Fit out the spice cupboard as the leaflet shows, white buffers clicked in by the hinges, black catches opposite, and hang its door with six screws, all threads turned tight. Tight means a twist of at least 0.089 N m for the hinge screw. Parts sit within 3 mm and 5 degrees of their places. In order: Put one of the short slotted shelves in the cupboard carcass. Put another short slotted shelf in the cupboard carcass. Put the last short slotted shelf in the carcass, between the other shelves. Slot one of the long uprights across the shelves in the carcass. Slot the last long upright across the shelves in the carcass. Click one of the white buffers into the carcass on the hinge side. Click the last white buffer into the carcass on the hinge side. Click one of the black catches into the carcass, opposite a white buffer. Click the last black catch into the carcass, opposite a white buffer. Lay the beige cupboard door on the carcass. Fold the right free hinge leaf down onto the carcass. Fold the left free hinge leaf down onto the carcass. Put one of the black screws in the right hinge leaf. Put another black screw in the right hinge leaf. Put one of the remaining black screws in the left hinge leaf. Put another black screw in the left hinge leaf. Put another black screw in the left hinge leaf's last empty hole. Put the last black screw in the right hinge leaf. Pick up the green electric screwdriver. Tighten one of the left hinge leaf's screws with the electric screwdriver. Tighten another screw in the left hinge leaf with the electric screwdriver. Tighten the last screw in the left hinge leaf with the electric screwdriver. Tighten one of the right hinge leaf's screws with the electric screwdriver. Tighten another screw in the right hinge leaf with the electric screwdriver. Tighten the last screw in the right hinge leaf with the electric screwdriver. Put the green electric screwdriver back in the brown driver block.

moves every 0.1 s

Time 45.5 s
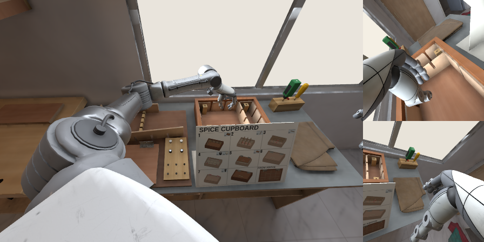C548 R618573310500600500565500576104t509490633i525612635m507613635r489613631e643558219 L559637402511599500401511502024t515470634i526429635m507429635r489457571e454589363 E541548

L440498495499504500500
L440498495499503501500e450489495
L440498495499503501500e451486493
L441498495499503500500e453485491
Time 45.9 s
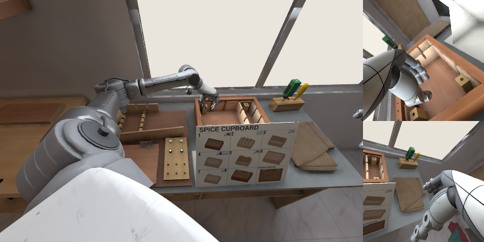C548 R618573310500600500565500576104t509490633i525612635m507613635r489613631e643558219 L534636400511599499401511506024t515470634i526429635m507429635r489457571e431585360 E541548

L441498494499504500500
L441497495
L440497495500503501500
L440498495500503501500
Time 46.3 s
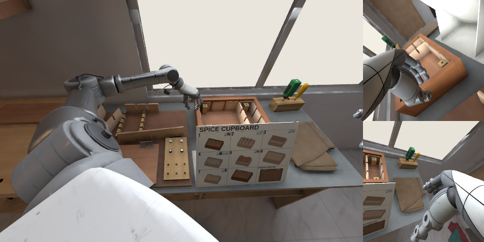C548 R618572310500600500565500576104t509490633i525612635m507613635r489613631e643558220 L510635398511599499401511510024t515470634i526429635m507429635r489457571e412577354 E541548

L441498494499504500500
L441497495499504500500
L441497495500503500500
L441497495500503501500
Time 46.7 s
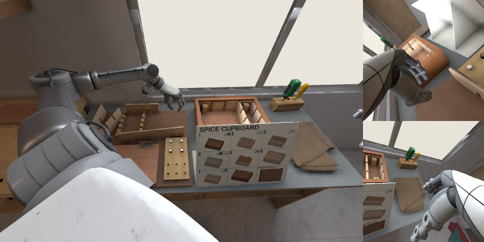C548 R618572310500600500565500576104t509490633i525612635m507613635r489613631e643558220 L487635396511599499402511515024t515470634i526429635m507429635r489457571e397568346 E541548

L440498494499503501500
L440498494499503500500
L440498495500503500500e480479482
L440497495500504500500e483479484
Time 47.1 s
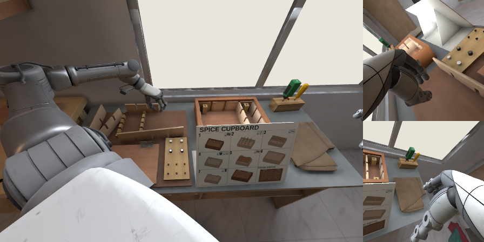C548 R618573310500600500565500576104t509490633i525612635m507613635r489613631e643558220 L463634394511599498402511519024t515470634i526429635m507429635r489457571e386559338 E541548

L441497495
L441497494499503501500
L440496495500503501500
L439497494500503501500
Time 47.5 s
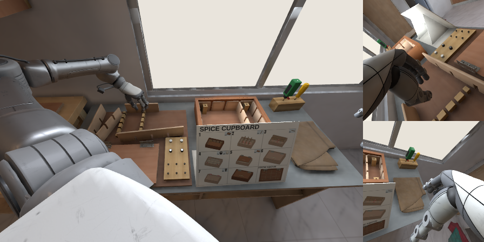C548 R618572310500600500565500576104t509490633i525612635m507613635r489613631e643557220 L439632393511599498403511523024t515470634i526429635m507429635r489457571e380551331 E541548

L440498494500503500500e490497487
L441498494499503500500e493500490
L442498495500503501500e493502491
L444500494500503501500e494505492
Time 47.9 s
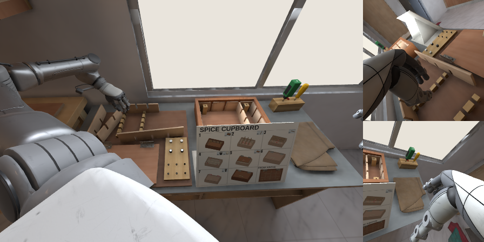C548 R618573310500600500565500576104t509490633i525612635m507613635r489613631e643558220 L415633391511599498404511528024t515470634i526429635m507429635r489457571e376551325 E541548

L447502494500503501500e497508495
L451507495500503501500e499512498
L457513495e502516503
L468518496500501500500
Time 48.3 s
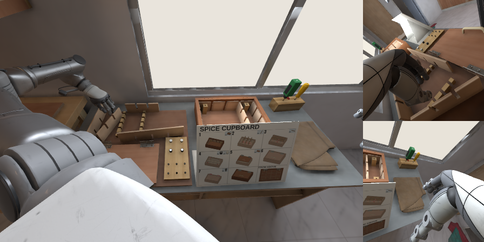C548 R618572310500600500565500576104t509490633i525612635m507613635r489613631e644558220 L397636389510599497405511531024t515470634i526429635m507429635r489457571e375555323 E541548

L482521498500501500500
L493519498
L499509498
L500501498500500501500
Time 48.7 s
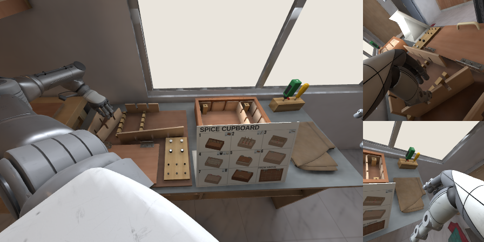C548 R618572310500600500565500576104t509490633i525612635m507613635r489613631e644558219 L394643389511599497406511531024t515470634i526429635m507429635r489457571e376561324 E541548

L500498498
hold
hold
L499506499
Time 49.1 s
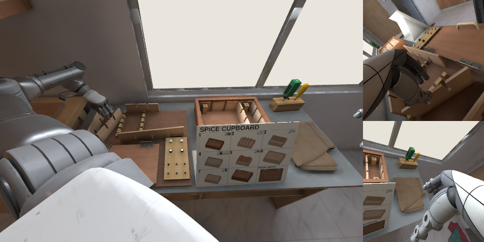C548 R618572310500600500565500576104t509490633i525612635m507613635r489613631e643558220 L393643389510599497406511531024t515470634i526429635m507429635r489457571e376561324 E541548

L499513499
L500519499
L500520498
L500519498
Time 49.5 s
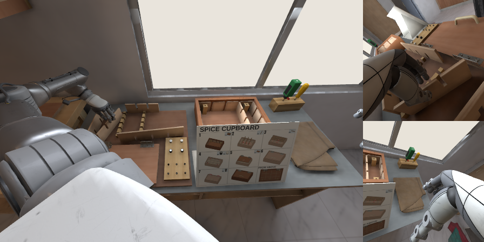C548 R618572310500600500565500576104t509490633i525612635m507613635r489613631e643558220 L393651389510599497406511531024t515470634i526429635m507429635r489457571e378568325 E541548

L500517498
L500510499
hold
hold
hold
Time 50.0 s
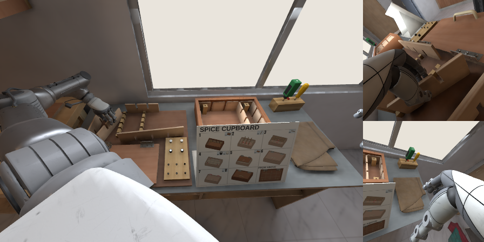C548 R618572310500600500565500576104t509490633i525612635m507613635r489613631e643558220 L393655389510599497406511531024t515470634i526429635m507429635r489457571e379572325 E541548

hold
hold
L501498498
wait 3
Lt501496500i500503500m500504500
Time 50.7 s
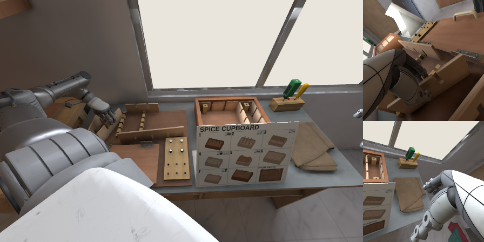C548 R618572310500600500565500576104t509490633i525612635m507613635r489613631e643558220 L393654389510599497406511531024t515470634i526429635m507429635r489457571e379571325 E541548

Lt501495500i500505500m500505500
Lt501495500m500505500
Lt501496500i500505500m500505500
Lt501496500i500505500m500505500
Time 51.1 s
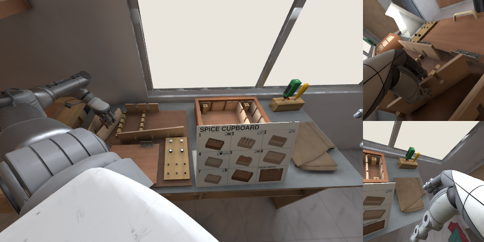C548 R618572310500600500565500576104t509490633i525612635m507613635r489613631e643558220 L393655389510599497406511531013t516464634i526434635m507435636r489457571e379571325 E541548

Lt501496500i500505500m500506500
Lt501496500i500505500m500506500
Lt500501500i500505500m500506500
Lt501490497i499505498m499505497
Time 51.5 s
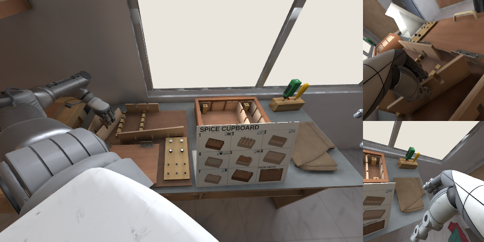C548 R618572310500600500565500576104t509490633i525612635m507613635r489613631e643558220 L393654389510599497406511531006t516463635i526440636m507441636r489457571e379571325 E541548

Lt504468485i496514493m498514491r500499497
Lt508450470i495521488m498521485r500500497
Lt508448466i494525487m498524484r500500497
L500491499t508450467i495527486r500500497e500492501
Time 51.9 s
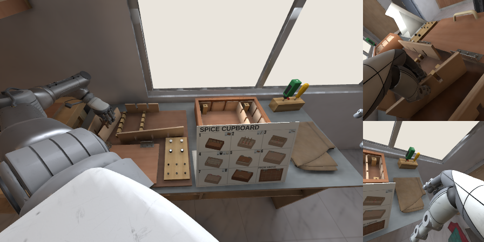C548 R618572310500600500565500576104t509490633i525612635m507613635r489613631e644558220 L393655389510599497406511531002t517459633i524439635m506442635r489457568e379571325 E541548

L500478498t507451467r500500497e496482500
L500465498t507451468r500500497e493474497
L500456498t507451467i494526486m497525484r500499497e493467497
L502452499t507451467r500499497
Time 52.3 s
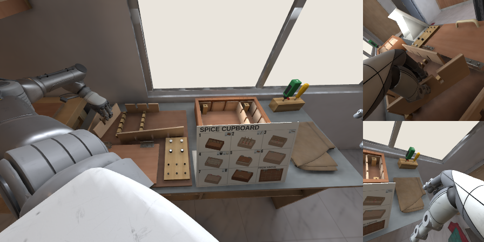C548 R618572310500600500565500576104t509490633i525612635m507613635r489613631e644558219 L393643389510599497406510531002t517459633i526440635m507441635r489456564e376561324 E541548

L506451499t507451467r500499497
L517458500500499500500t507451468
L533469501500498500500t507452468r500499498
L547480502499497499500t507452468e500493498
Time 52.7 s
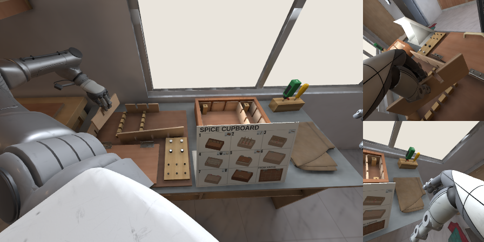C548 R618573310500600500565500576104t509490633i525612635m507613635r489613631e644558220 L400627390509600498405510530002t517459633i525440635m507442635r489455561e375548322 E541548

L554488502499497499500t507452468r499499499
L557493503500497499500t507452468r499499499
L558495503501496499500t507452468
L559497503501496499500t507452468e511492516
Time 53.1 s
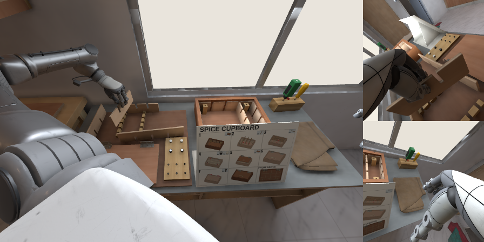C548 R618572310500600500565500576104t509490633i525612635m507613635r489613631e643558220 L423623392510599497404510526002t517459633i525440635m507442635r488454560e376546324 E541548

L559497503500497499500t507452468
L559497504500497499500t506452468
L559497504501496499500t506452468
L559497504501496499500t506452468
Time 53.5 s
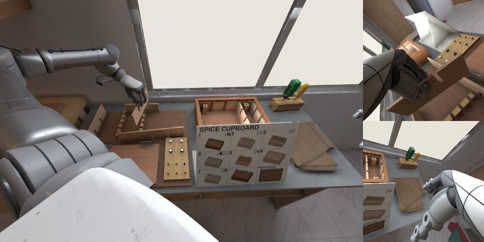C548 R618573310500600500565500576104t509490633i525612635m507613635r489613631e643558220 L447623394510599497403510521002t517459633i525440635m507442635r488454560e382544332 E541548

L558497504501496499500t506452468
L559497504501496499500t506452468
L560497503501497499500t506452468
L560497504501497499500t506452468
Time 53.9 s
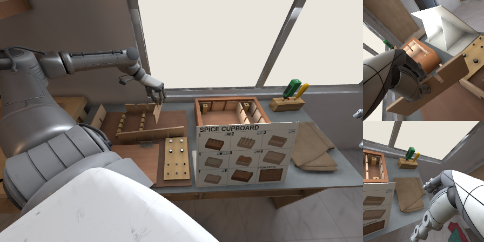C548 R618572310500600500565500576104t509490633i525612635m507613635r489613631e643558220 L471622396510599498402510516002t517459633i525440635m507442635r488454560e388550340 E541548

L560497504501496499500t506452468
L560497504501496499500t506452468
L560497503501497499500t506452468
L561497504501497499500t506452468e536525524
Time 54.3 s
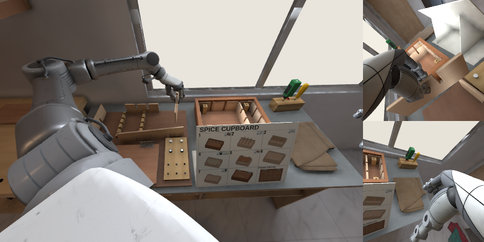C548 R618572310500600500565500576104t509490633i525612635m507613635r489613631e643558220 L495622398511599498401511512002t517459633i525440635m507442635r488454560e399561349 E541548

L561497504501496499500t506452468
L561497504501496499500t505452468
L560497503501497499500t505452468
L559498503501497499500t505452469
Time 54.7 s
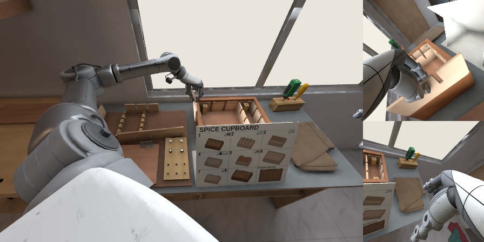C548 R618573310500600500565500576104t509490633i525612635m507613635r489613631e643558220 L519621400511599498401511507002t517459633i525440635m507442635r488454560e415570358 E541548

L558498503502497500500t505452469
L555501503502496500500t505452469
L551505503501497499500t505452468
L540511502501498499500t505452469
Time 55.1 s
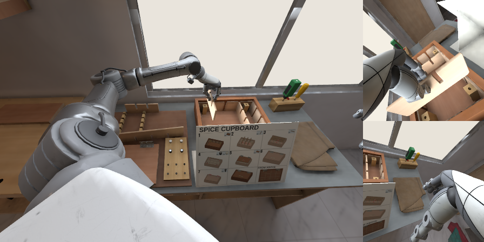C548 R618573310500600500565500576104t509490633i525612635m507613635r489613631e643558220 L541622402511599499401511502002t517459633i525440635m507442635r488454560e433577364 E541548

L526516501t505452469
L513515500t505452469
L504508499501499500500t505452469
Lt505452469
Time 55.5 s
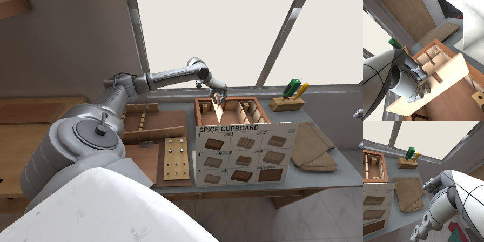C548 R618573310500600500565500576104t509490633i525612635m507613635r489613631e643558219 L548628402512599500401512501002t517459633i525440635m507442635r488454560e440582364 E541548

Lt505452469
Lt505452469
L501500499499501500500t504452469
L501502500495503500500t504452469
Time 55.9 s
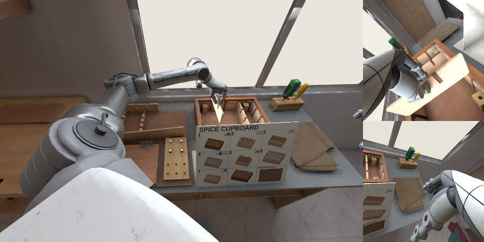C548 R618573310500600500565500576104t509490633i525612635m507613635r489613631e643558220 L548629402512599498401512502002t517459633i525440635m507442635r488454560e440582364 E541548

L501504500494503500500t504452469
L501507500497502500500t504452469
L500508499t504452469
L499506499t504452469
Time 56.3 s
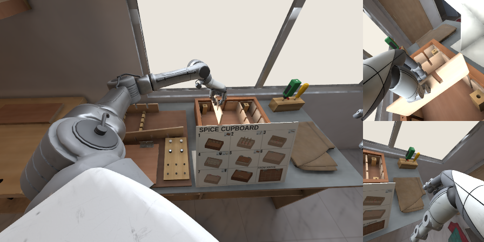C548 R618573310500600500565500576104t509490633i525612635m507613635r489613631e643558219 L548632403511599494401512504002t517459633i525440635m507442635r488454560e443583364 E541548

L500504500t504452469
L500503500501500500500t504452469
L500504499503500501500t504452469
L500505496505500501500t504452469
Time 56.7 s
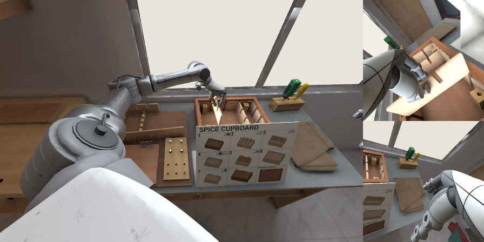C548 R618573310500600500565500576104t509490633i525612635m507613635r489613631e643558219 L549634403511599496401511504002t517459633i525440635m507441635r488454560e443584364 E541548

L500508495504500500500t504452469
L499512496t504452469
L499511498501500500500t503452469
L500505499t503452469
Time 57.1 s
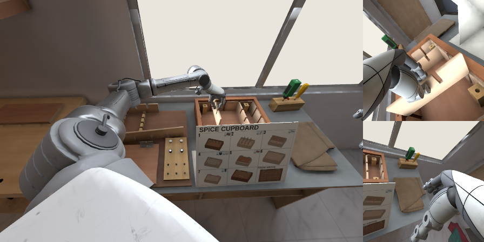C548 R618573310500600500565500576104t509490633i525612635m507613635r489613631e643558219 L549639402511599499401511504002t517459633i525440635m507442635r488454560e442586363 E541548

Lt503452469i495526486
Lt503452469
Lt503452469
L500503499t503452469
L500510499t503452469
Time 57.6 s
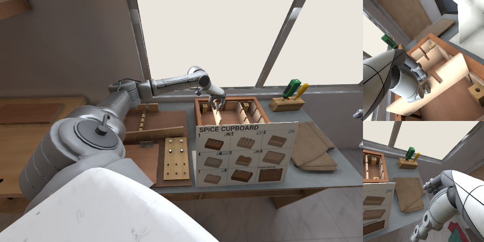C548 R618573310500600500565500576104t509490633i525612635m507613635r489613631e643558220 L549640402511599499401511504002t517459633i525440635m507442635r488454560e442587363 E541548

L500516498t503453469
L499518498t503453469
L499520499t503453469
L500523499t503453469e508509497
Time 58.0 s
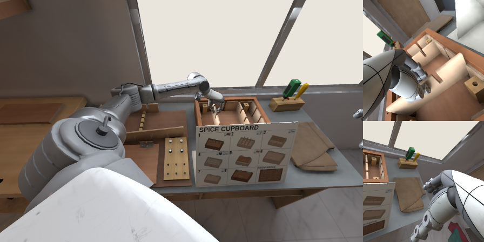C548 R618573310500600500565500576104t509490633i525612635m507613635r489613631e643558220 L549648402511599499401511504002t517459633i525440635m507442635r488454560e444590361 E541548

L500524498t503453469
L500522499t502453469
L500515498t502453469
L500507498t502453469
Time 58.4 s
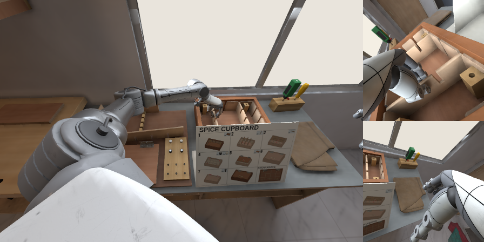C548 R618573310500600500565500576104t509490633i525612635m507613635r489613631e643558219 L549657402511599499401511504002t517459633i525440635m507442635r488454560e446594360 E541548

Lt502453469
Lt502453469
Lt502453469
Lt499473488i498514494m499513492
Lt500499500i500500501m500501500
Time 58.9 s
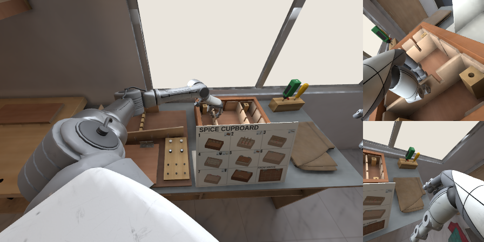C548 R618573310500600500565500576104t509490633i525612635m507613635r489613631e643558220 L549657402511599499401511504002t517459633i525440635m507441635r488454560e446594360 E541548

Lt500501500i500499500m499500500
Lm499499500
Lt500500499i499499499
Lm500499499
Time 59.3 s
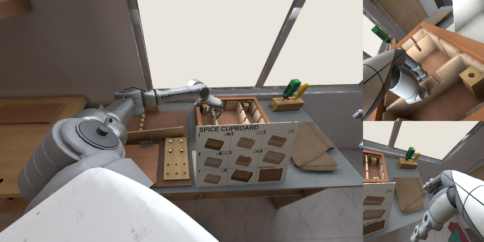C548 R618573310500600500565500576104t509490633i525612635m507613635r489613631e643558220 L549657402511599499401511504007t517462633i525438635m507440635r488454560e446594360 E541548

L499499499t500503500i499495500m500495500r500500501
Lt499507500i500492500m500489500r500502505
Lt499509500i501492500r501503507
Lt499505501i501496500m500494500r501503507
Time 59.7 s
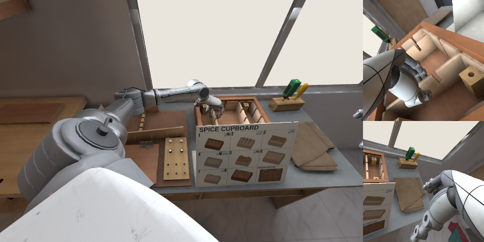C548 R618573310500600500565500576104t509490633i525612635m507613635r489613631e643558220 L549657402511599499401511504023t515469633i525430635m507429635r489456566e446594359 E541548

Lm500499500r501501506
Lr500500504
L500491499
L500479499r500500501
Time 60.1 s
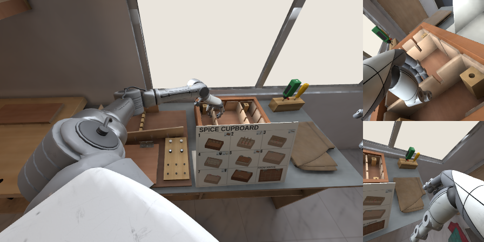C548 R618573310500600500565500576104t509490633i525612635m507613635r489613631e643558219 L549655402511599499401511504024t515470634i526430635m507429635r489457570e445594360 E541548

L496467500500498500500r500500501
L489460501500496500500
L476463503500491500500
L462473505500485500500
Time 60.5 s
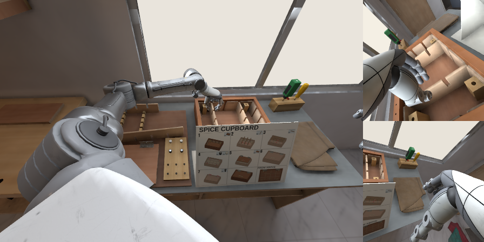C548 R618573310500600500565500576104t509490633i525612635m507613635r489613631e642558219 L542640404511599501401511495024t515470634i526430635m507429635r489457571e437587361 E541548

L453484507499482500500
L450491508499480500500
L450495508500480500500
L450496508500480500500
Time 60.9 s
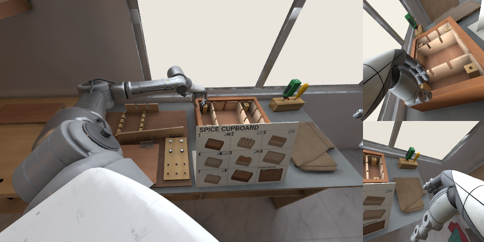C548 R618573310500600500565500576104t509490633i525612635m507613635r489613631e643558220 L522637407510599503406511468024t515470634i526430635m507429635r489457571e419583356 E541548

L450496508500480500500
L450497508500480500500
L450497507500480501500
L450497508500480501500
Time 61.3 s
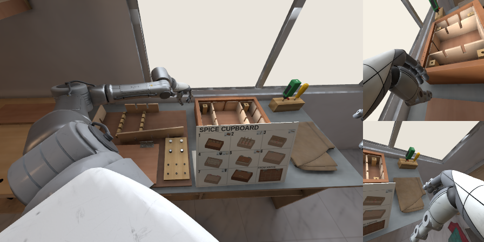C548 R618573310500600500565500576104t509490633i525612635m507613635r489613631e643558220 L501636411509599506419511442024t515470634i526430635m507429635r489457571e403579348 E541548

L450497508500480501500
L450497508500480501500
L450497508501480501500
L450496508501479500500
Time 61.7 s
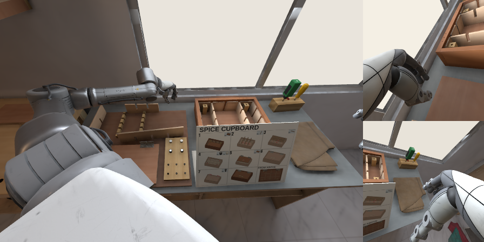C548 R618573310500600500565500576104t509490633i525612635m507613635r489613631e643558220 L481634415507599508439511422024t515470634i526430635m507429635r489457571e392577339 E541548

L450497507500479500500
L450497507500480501500
L450497508500480501500
L450497508500480501500
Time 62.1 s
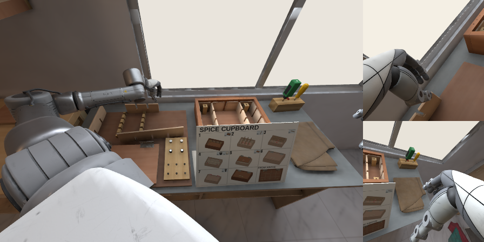C548 R618573310500600500565500576104t509490633i525612635m507613635r489613631e643558220 L460633419505599510464511407024t515470634i526430635m507429635r489457571e384576331 E541548

L451499508500480501500
L451501508500480501500
L454506507500481501500
L459512506500483501500e498512491
